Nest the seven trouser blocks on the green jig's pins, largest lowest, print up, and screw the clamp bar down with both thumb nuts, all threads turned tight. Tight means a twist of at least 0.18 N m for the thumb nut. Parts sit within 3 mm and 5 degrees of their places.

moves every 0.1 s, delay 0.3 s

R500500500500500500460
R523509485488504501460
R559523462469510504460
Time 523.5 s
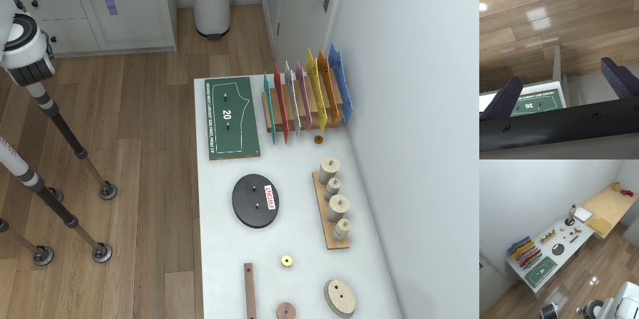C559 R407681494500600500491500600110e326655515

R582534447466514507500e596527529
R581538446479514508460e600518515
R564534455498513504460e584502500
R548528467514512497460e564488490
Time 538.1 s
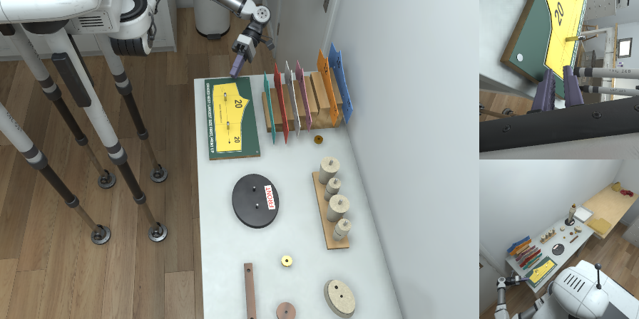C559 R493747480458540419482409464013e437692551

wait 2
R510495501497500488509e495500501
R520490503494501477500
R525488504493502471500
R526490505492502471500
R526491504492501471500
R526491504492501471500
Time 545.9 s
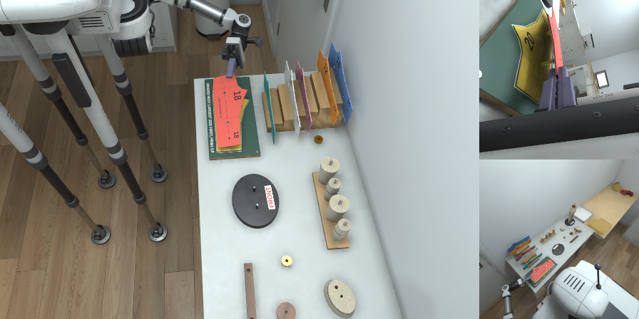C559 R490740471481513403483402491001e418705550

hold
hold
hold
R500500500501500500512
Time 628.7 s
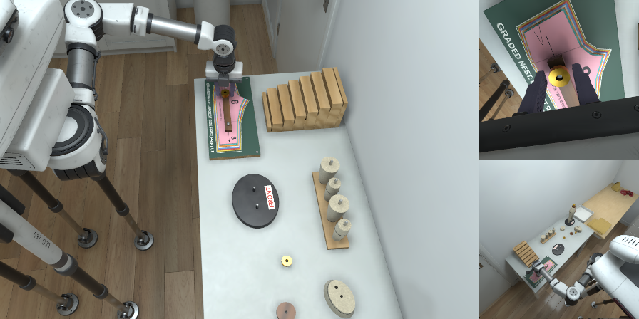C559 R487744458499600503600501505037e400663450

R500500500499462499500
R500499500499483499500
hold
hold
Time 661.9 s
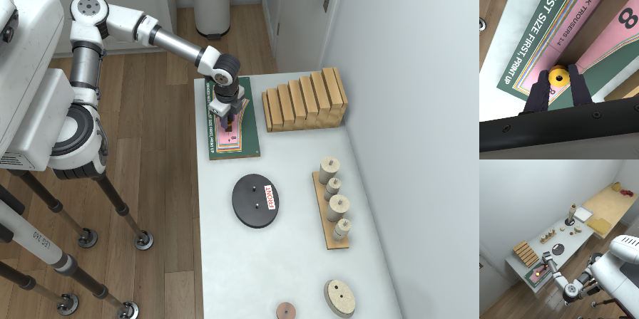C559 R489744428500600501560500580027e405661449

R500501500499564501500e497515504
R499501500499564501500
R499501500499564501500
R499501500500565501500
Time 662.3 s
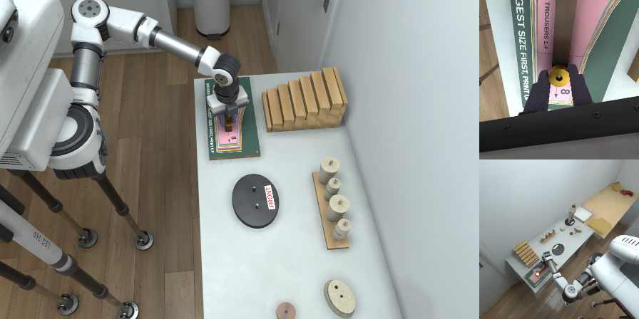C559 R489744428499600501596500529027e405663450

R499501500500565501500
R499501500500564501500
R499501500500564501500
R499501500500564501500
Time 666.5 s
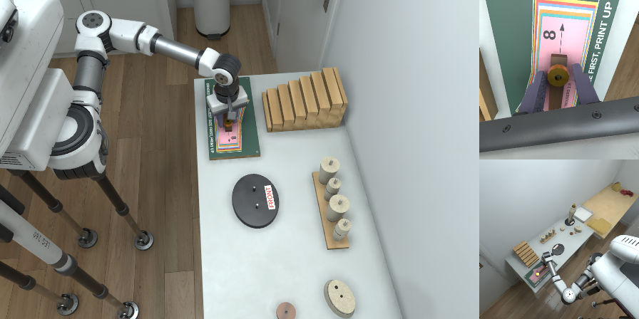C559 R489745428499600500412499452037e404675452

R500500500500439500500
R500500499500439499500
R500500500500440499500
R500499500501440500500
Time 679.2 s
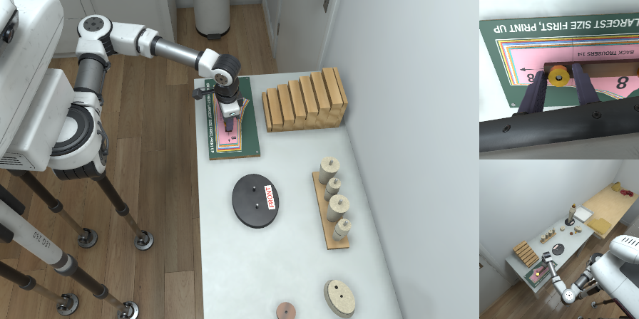C559 R489745427499600500473500596037e403679453

R500500500500439499500
R500499501500439499500e498499500
R500499500500439500500
R500500500500440500500
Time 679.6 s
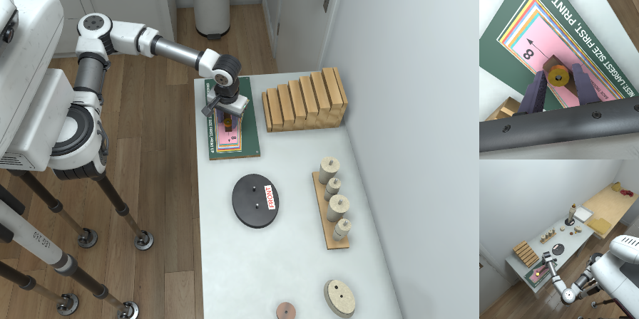C559 R489745427499600500410499544037e404677452

R500500500500440500500
R500500500500439499500
R500500500500439499500
R500500500501439500500
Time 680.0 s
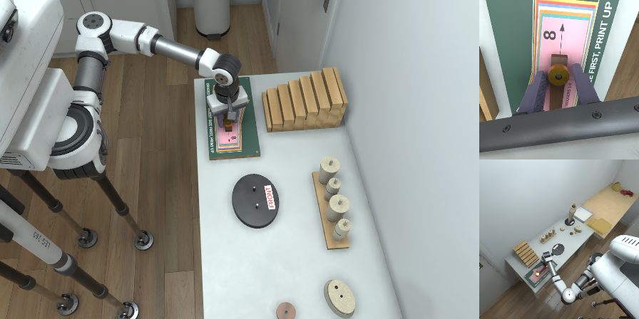C559 R489745428499600500407499462037e404676452

R500500500500439500500
R500500500500439500500
R500500500500439500500e501495499
R500499500501440500500
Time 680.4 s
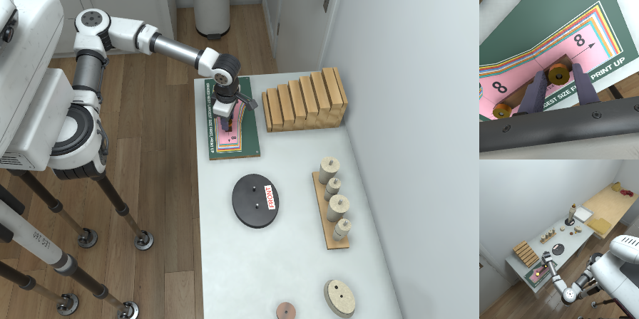C559 R489745428499600500477500403037e404673452

R500500500501440500500
R500500500500439499500
R500500500500439499500e500495499
R500500500500439500500
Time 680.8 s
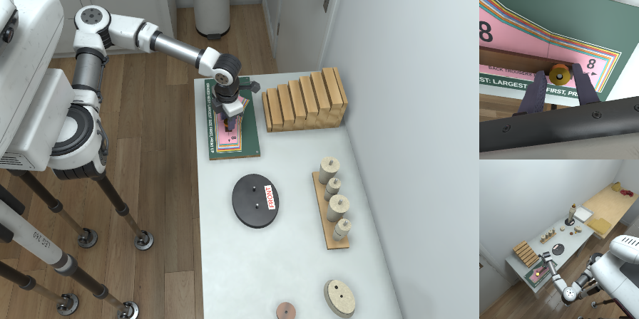C559 R489745428499600500548500413037e404671452

R500500500500440500500
R500500500501439500500
R500499499501443500463
R500499499500462500500
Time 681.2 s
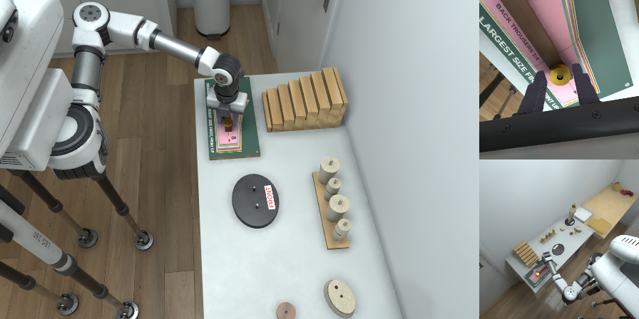C559 R489745428499600500599501488037e404668451

R500500500500484500500
hold
R500500500500500500500
hold
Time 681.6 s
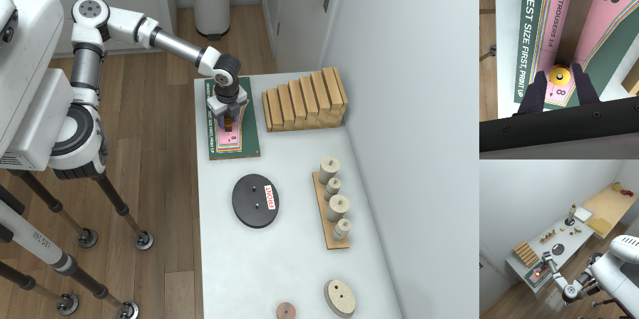C559 R489744427499600500584501555037e405664450

hold
hold
hold
hold
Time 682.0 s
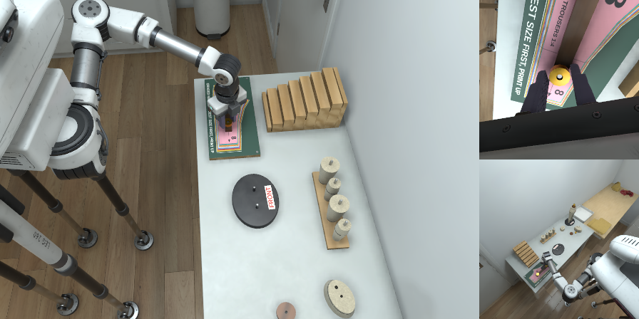C559 R489744428499600500580501560032e405664450

R500500500500523500500
R500500500500547500500e497512503
R500500500500560500500
R499500500499560501500
R499500500499560501500
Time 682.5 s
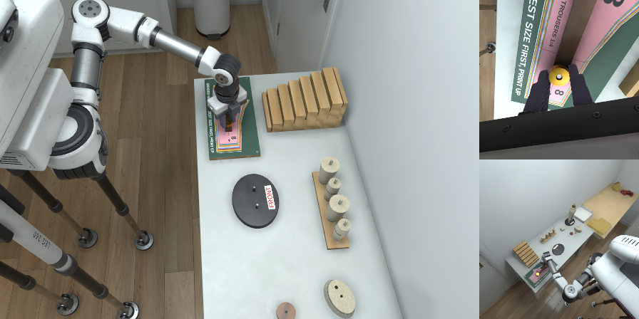C559 R489744428499600500585501552027e405664450

R499500500500561501500
R499500500500561501500
R499500500500561501500
R499500500500560501500
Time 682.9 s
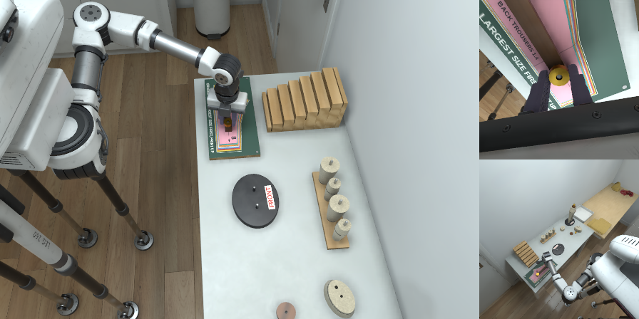C559 R489744428499600500596501472027e404669451

R499500500500560501500
R498500500500561501500e500509501
R498500500500561501500
R498500500500561501500
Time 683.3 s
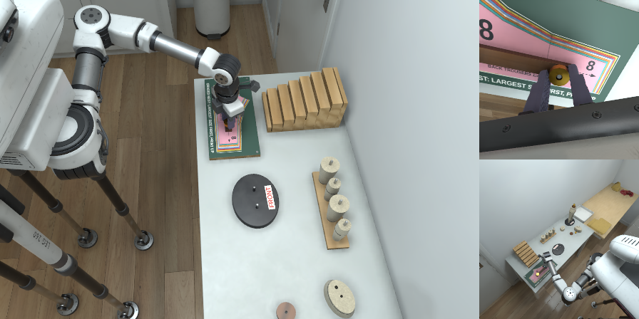C559 R489745428500600500543500410027e404671452

R498500501500560501500
R498500501500560501500
R498500501501561501500
R499500501501561501500
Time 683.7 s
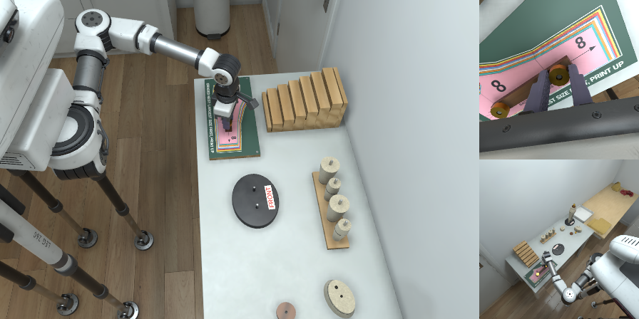C559 R489745427500600500471500404027e403674452

R499500501500561501500
R499500501500560501500
R499500501500560501500e499507501
R499500501500561501500
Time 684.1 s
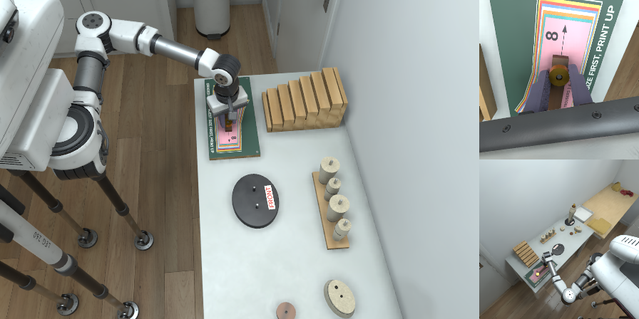C559 R489745427500600500405500468027e403676452

R499500501500561501500
R499500501501561501500
R499500501501561501500
R499500501500561501500
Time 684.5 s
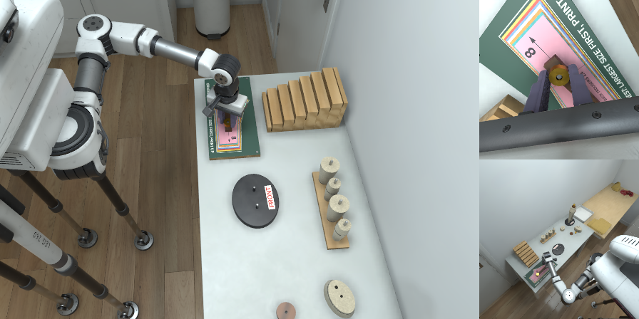C559 R489745427500600500413500550027e403679453

R500500501500557501510
R500500501501538501500
R500500501501516500500
R500500500500503500500
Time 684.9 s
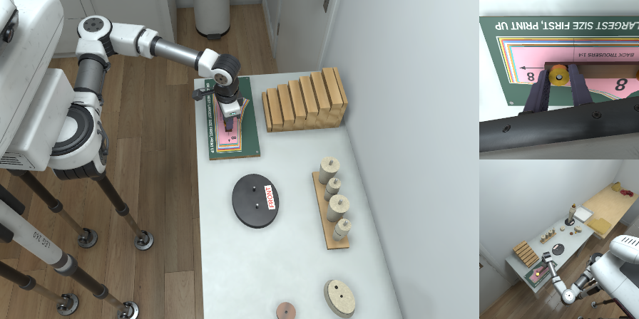C559 R489745427499600500480500598027e403680453

hold
hold
R500500499500500500500
hold
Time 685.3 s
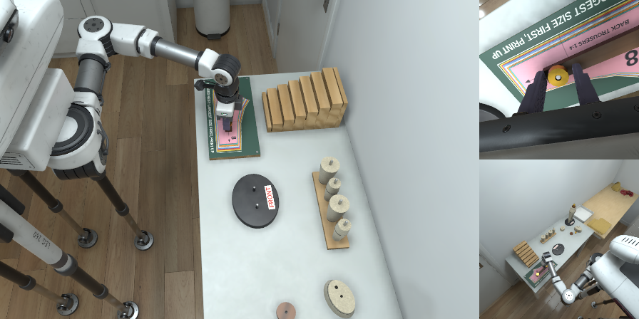C559 R489745428499600500513500599037e403680453

hold
hold
R500500501500476500500
R500500501500453500500e500500500
R500500500500440500500
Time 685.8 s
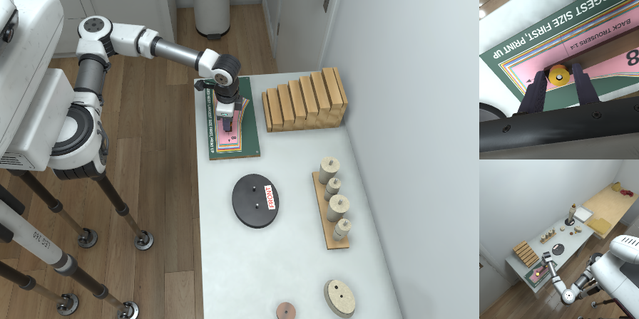C559 R489745427499600500514500599037e403680453

R500500499500439500500
R500500500501438500500
R500500500501438500500
R500500500500438499500
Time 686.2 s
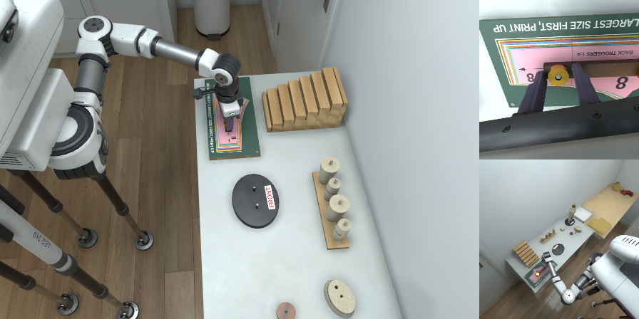C559 R489745428499600500463500593037e403680453

R500500500500439499500e498499500
R500500500500439500500
R500500500500439500500
R500500500500438500500
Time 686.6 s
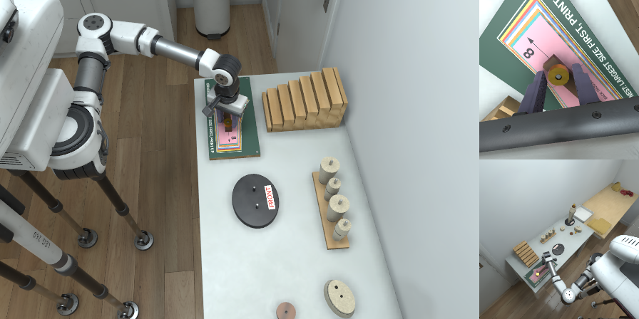C559 R489745427499600500405499533037e404677452

R499500500500438500500
R500500500500438500500
R500500500501439499500e501496499
R500499500501439499500
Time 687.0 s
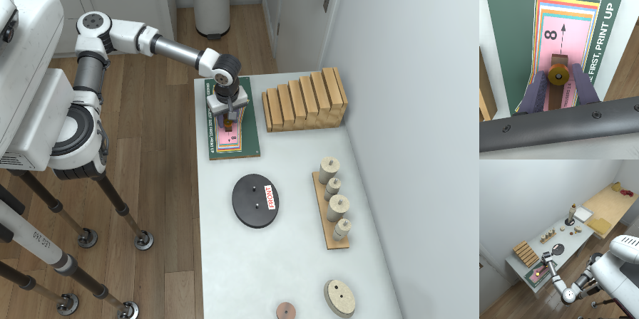C559 R489745428499600500408499460037e404676452

R500500500500439500500
R500500500500438500500
R500500500500438500500
R500499500501439499500
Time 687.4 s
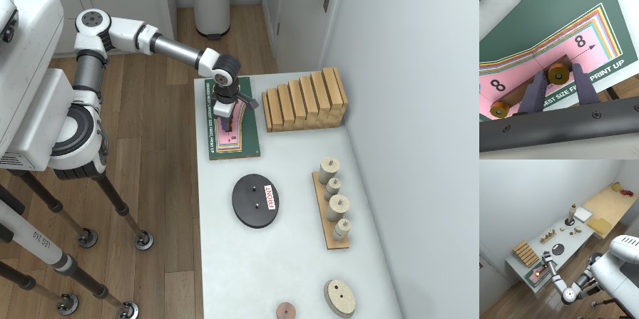C559 R489745427499600500480500402037e404674452

R500499500501439500500e501494499
R500500500500439500500
R501500500500442500463
R500500500500461499500
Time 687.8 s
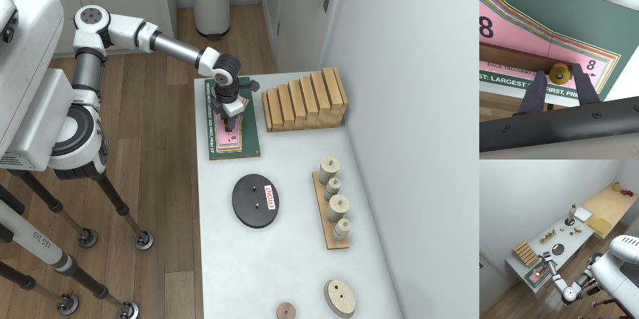C559 R489744428499600500561501421037e404670452

R500500500500483500500
hold
hold
hold
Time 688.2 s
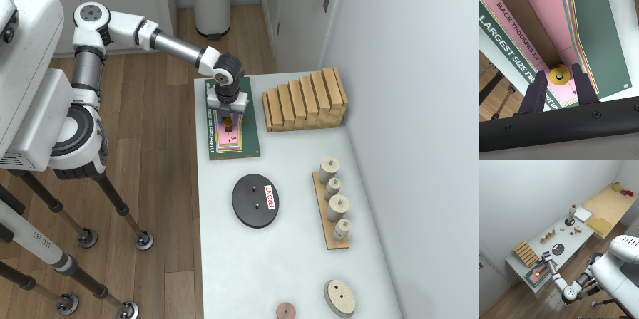C559 R489744428499600500598501480036e404668451

hold
R499500500500522500500
R499500500500545500500
R499501500500557500500
R499501500500558501500
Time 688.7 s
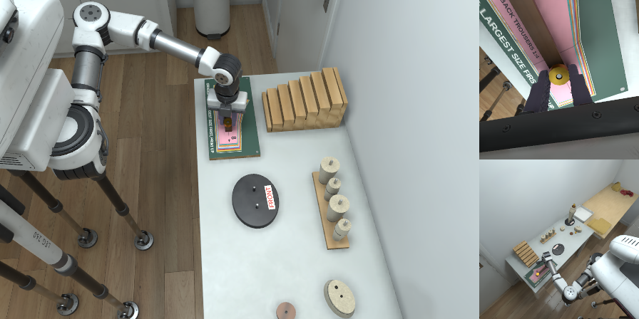C559 R489744428499600500599501485027e404668451

R499501500500558501500
R499501500500558501500e499510502
R499501500500558501500
R499501500500559501500
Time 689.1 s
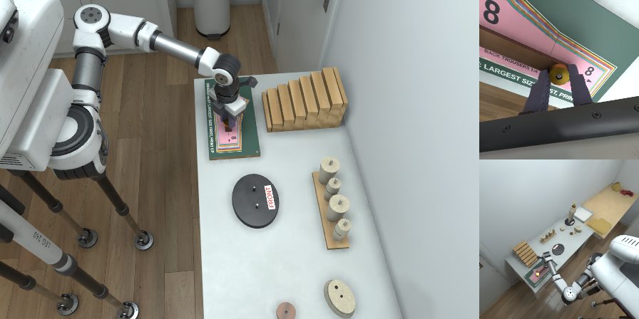C559 R489744428499600500561500421027e404670451

R499501500500559501500
R499501500500558501500
R499501501500558501500
R499501501500558501500
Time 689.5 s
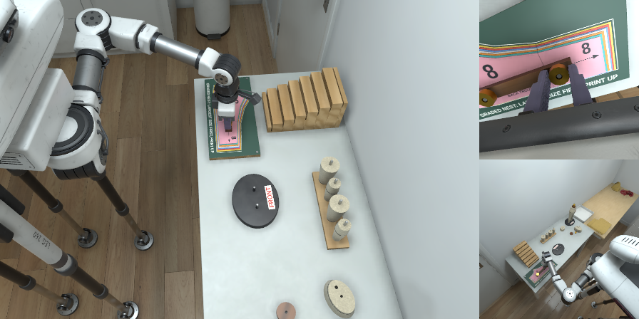C559 R489744427499600500485500401027e404673452

R499501501500558501500
R499501500500557501500
R499501500500550501500e499507501
R499501501500542501500
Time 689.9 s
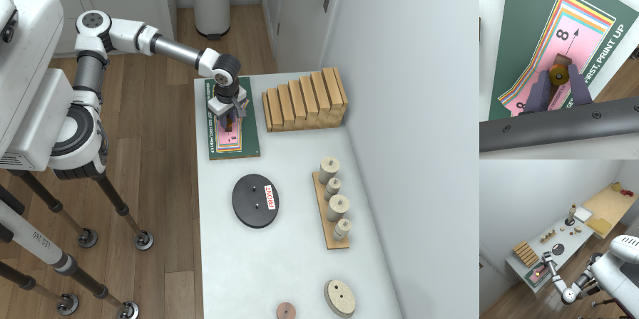C559 R489745427499600500425500434027e404675452

R499501501500537501500
R499501501500534501500
R499501501500522501500
hold
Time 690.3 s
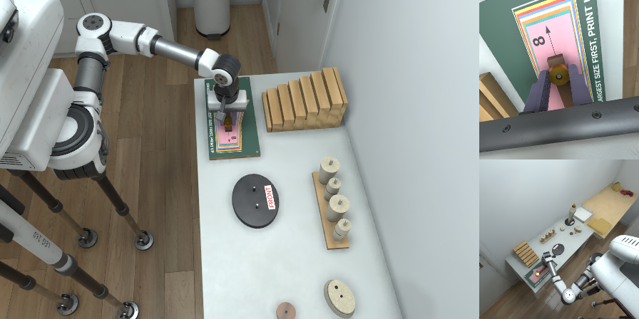C559 R489745427500600500400500497027e403677453

hold
hold
R499501500500513501500
R499501500500525501500
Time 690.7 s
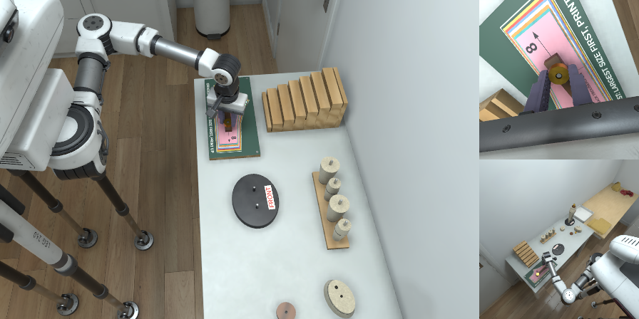C559 R489745428500600500404500529027e403678453

R499501500500532501500
R499501500500530500500
R499501500500521500500
hold
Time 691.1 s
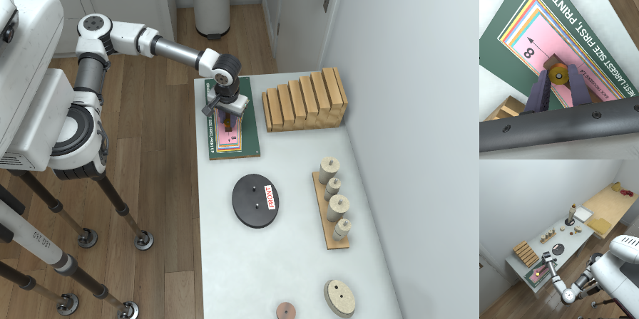C559 R489745428499600500413499549026e404678453

hold
R498500500500502501500
hold
hold
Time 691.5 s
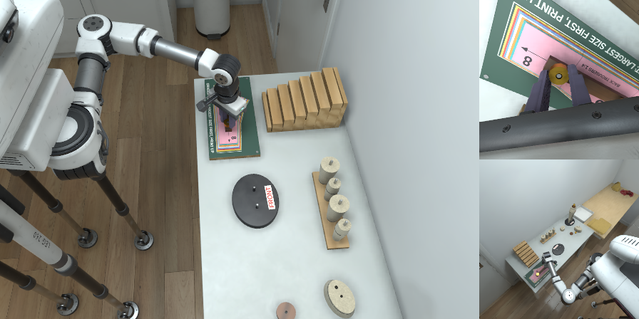C559 R489745428500600500425500567025e403679453

R500500500500500500500
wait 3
R499500500500500500519
R499497500500500501500
R498483500500501501500
R498465500
R499448500
R499450500500501500500
R501455500
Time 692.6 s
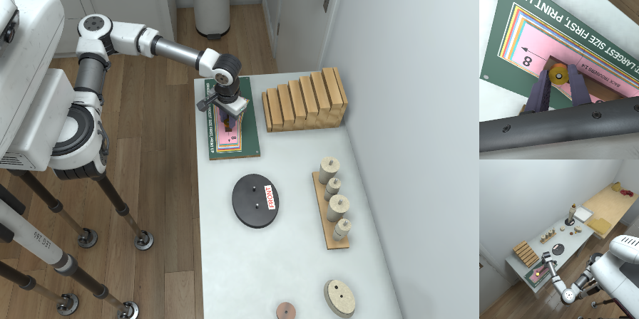C559 R489744428499600500426499567026e403678453

R500458500
R500472499
hold
R501500500
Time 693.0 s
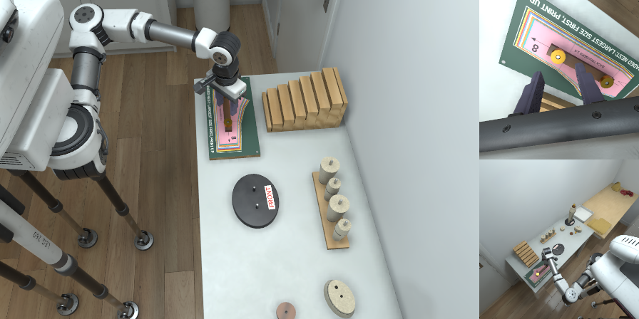C559 R489724428499600500427499568044e402668451

hold
hold
hold
hold
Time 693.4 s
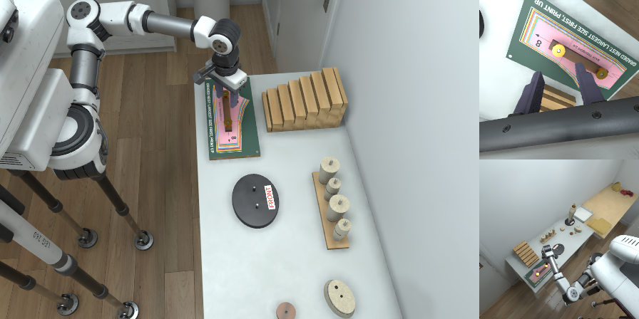C559 R489717428499600500427499568044e403665450

hold
hold
hold
hold
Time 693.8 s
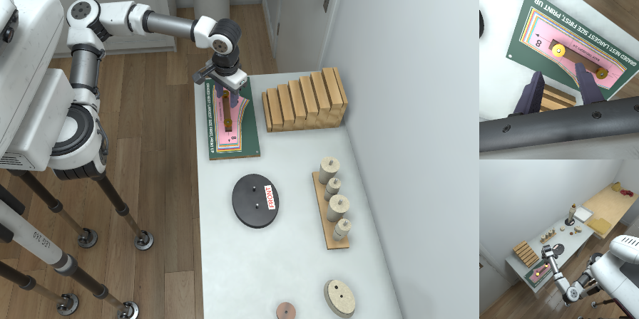C559 R489717428499600500427499568044e403665450

hold
hold
hold
hold
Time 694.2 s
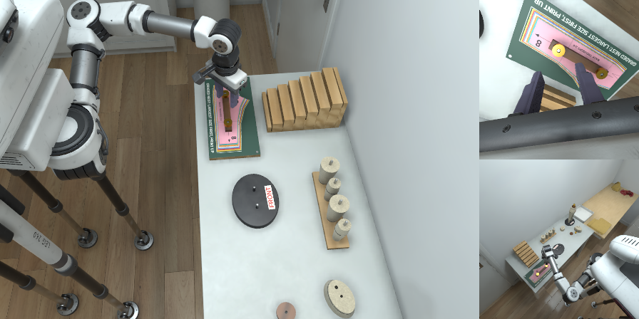C559 R489717428499600500427499568044e403665450

done
